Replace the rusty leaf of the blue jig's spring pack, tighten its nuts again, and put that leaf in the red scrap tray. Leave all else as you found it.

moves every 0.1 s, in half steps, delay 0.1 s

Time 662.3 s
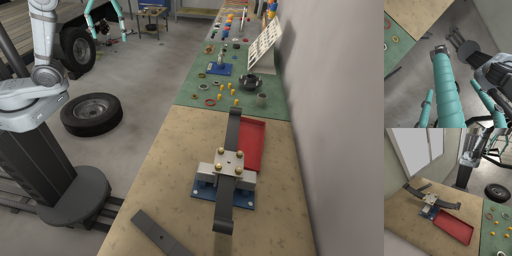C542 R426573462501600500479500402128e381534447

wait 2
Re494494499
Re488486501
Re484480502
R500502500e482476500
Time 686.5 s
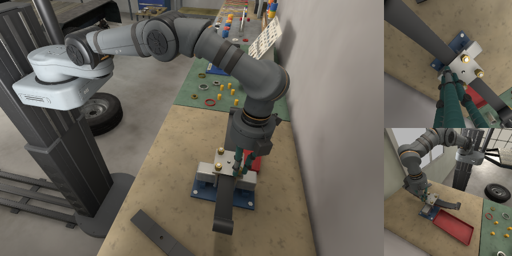C542 R540626341500600500402500518018e490540368

R502500500502390500500
R502500500502390500500
R502500500502390500500
R502500500502390500500
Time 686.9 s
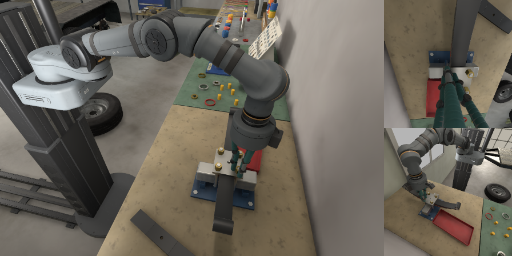C542 R540626341500600500420500440018e489539367

R502500500502390500500
R502500500502390500500
R502500500502390500500
R502500500500390500500
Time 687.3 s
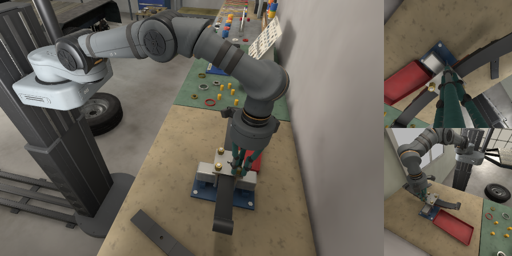C542 R540626341500600500492500400018e489539365

R502500500500390500500
R502500500502390500500
R502500500502390500500
R502500500500390500500
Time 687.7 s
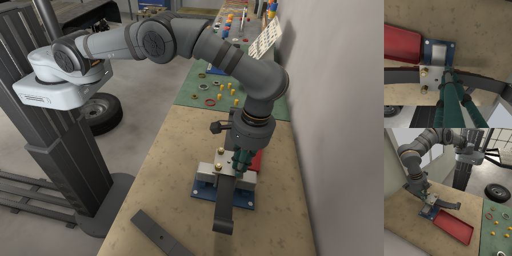C542 R540626341500600500568500427018e488539364

R502500500500392500500
R502500500502400500500
R502500500500418500510
R502500500500456500500
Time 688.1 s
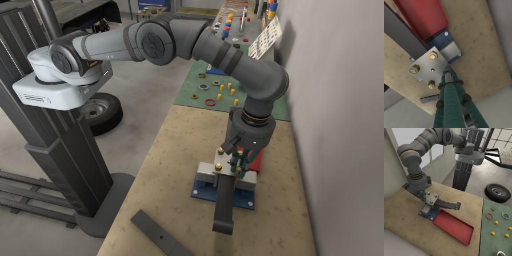C542 R540626341500600500600500499018e487540363

R502500500500494500500
R500502498500534500500
R500500500500564500500
R500500500500588500500
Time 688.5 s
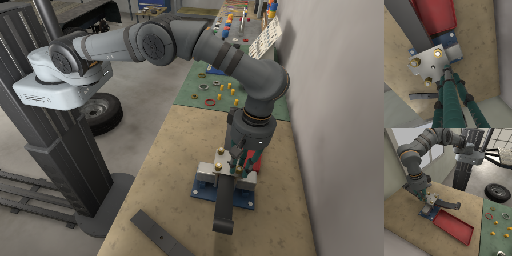C542 R540626340500600500600500507028e488540363

R500500500498604500500
R500500500498610500500
R500500500500610500500
R498500500500610500500
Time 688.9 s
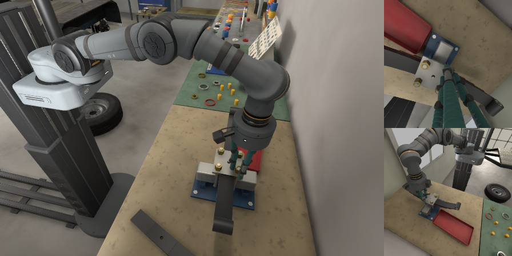C542 R540626340500600500579500438028e488540364

R500500500498610500500
R500500500498610500500
R500500502500610500500
R500500500500610498500
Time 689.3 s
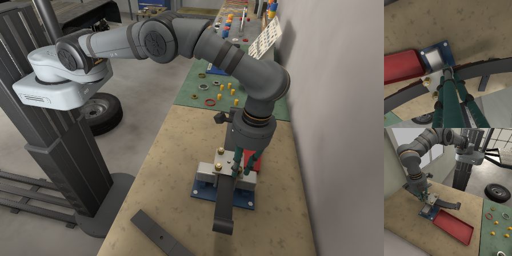C542 R540626340499600500507500400028e489539365

R500500500498610500500
R500500500498608500500
R500500500498610500500
R500500500498610500500
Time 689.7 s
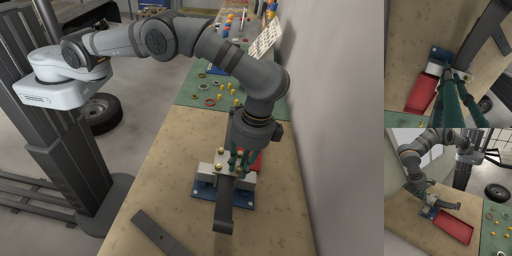C542 R540626340500600500431500428028e489539367

R500500500500610500500
R500500500500610500500e498500502
R502500500498610500500
R502500500498610500500
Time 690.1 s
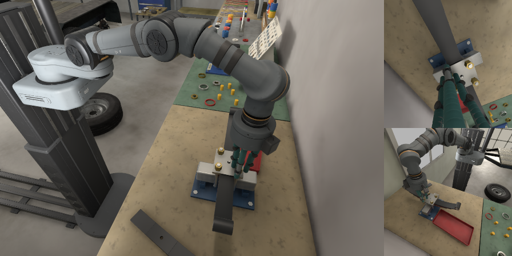C542 R540626340500600501400500503028e490540368

R500500500498610500500
R500500500498610500500
R500500500498608500500
R500500500498608500500
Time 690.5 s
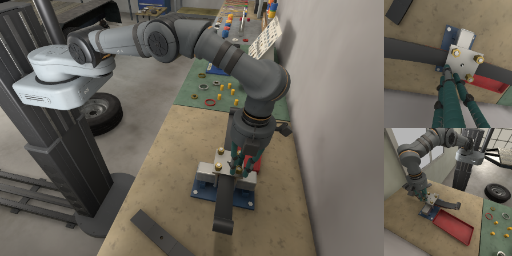C542 R540626340500600500436500577028e490541370

R500500500498608500500
R500500502500596500500
R500500500500578500486
R500500500498548500500
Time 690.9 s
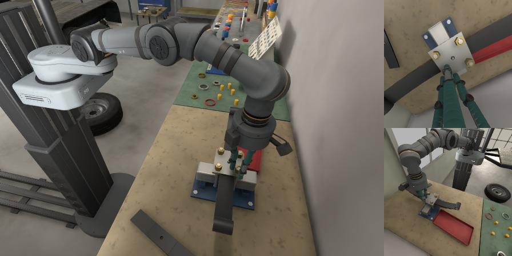C542 R540626340500600500509500600028e490544371

R500500498498520500500
R500500502500506500500
R502500500
hold
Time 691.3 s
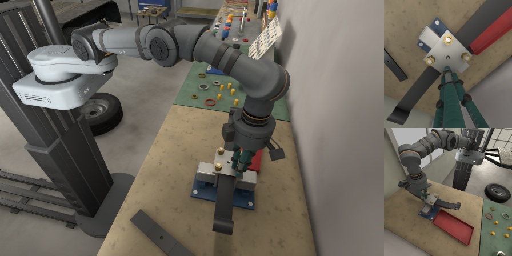C542 R540626340500600500532500595019e491545372

hold
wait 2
R502500500500464500500
R502500500500426500500
R502500500500404500500
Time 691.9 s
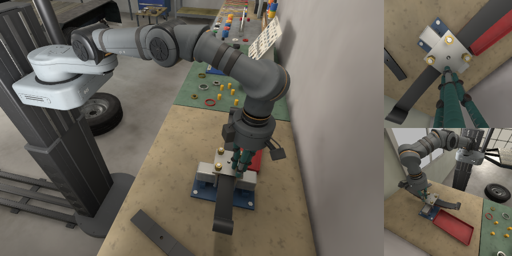C542 R540626340500600500522500597018e491545372

R502500500502394500500
R502500500502390500500
R502500500502390500500
R502500500502390500500
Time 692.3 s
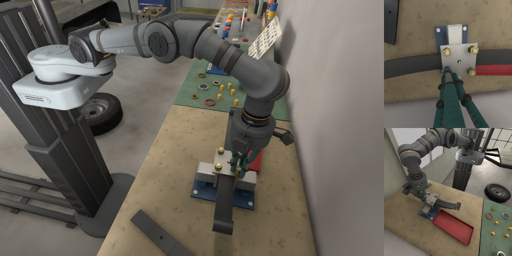C542 R540626340500600500447500585018e490541370

R502500500502390500500
R502500500502390500500
R502500500502390500500
R502500500502390500500
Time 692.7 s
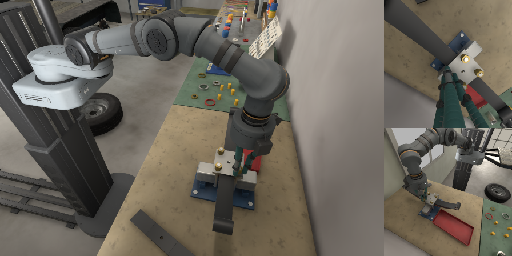C542 R540626341500600500402500519018e490539368

R502500500502390500500
R502500500502390500500
R502500500502390500500
R502500500502390500500
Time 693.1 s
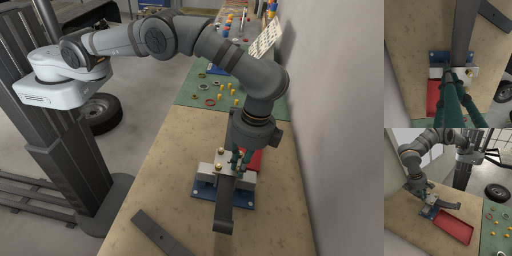C542 R540626341500600500420500440018e489538366

R502500500502390500500
R502500500502390500500
R502500500502390500500
R502500500500390500500
